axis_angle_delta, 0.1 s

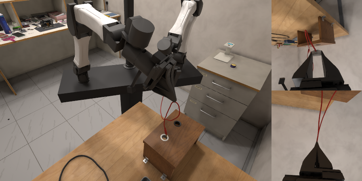R 551 18 317, 70 61 -37, -65 76 2, 0. L 360 109 162, 87 -12 -48, 12 99 -2, 25. Camera 842 -162 622, -74 17 -65, 22 98 1

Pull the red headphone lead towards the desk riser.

right position: 0.1 -0.2 0.0; rotation: -0.49 0.38 -0.78 0.1
left position: 0.0 0.0 0.0; gripper: 2.4
